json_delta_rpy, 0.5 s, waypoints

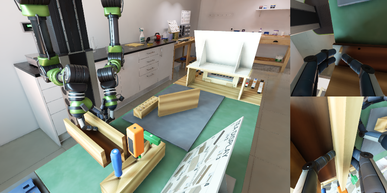R 435 -245 114, 28 34 -90, 0 93 36, 12, tips 0 -15 145, 12 14 147, -12 14 147. L 362 -145 60, -25 -15 -96, 95 -21 -21, 13, tips 0 16 146, 12 -15 147, -12 -14 147. Base. Camera 932 -538 534, -55 70 -46, 79 61 -1

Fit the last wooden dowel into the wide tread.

{"right": {"position": {"x": 0.1, "y": 0.4, "z": -0.5}, "rotation": {"roll": 0.1, "pitch": 0.0, "yaw": 0.0}, "grip": 0.00, "thumb": {"thumb_x": 0.0, "thumb_y": 4.8, "thumb_z": -1.5}, "index": {"index_x": 0.0, "index_y": -5.0, "index_z": -1.9}, "middle": {"middle_x": 0.0, "middle_y": -5.6, "middle_z": -1.9}}, "left": {"position": {"x": -15.2, "y": 7.9, "z": 3.3}, "rotation": {"roll": 7.6, "pitch": -21.8, "yaw": -4.8}, "thumb": {"thumb_x": 0.0, "thumb_y": 0.9, "thumb_z": 0.0}, "index": {"index_x": 0.0, "index_y": -0.2, "index_z": 0.1}, "middle": {"middle_x": 0.0, "middle_y": 0.3, "middle_z": 0.2}}}
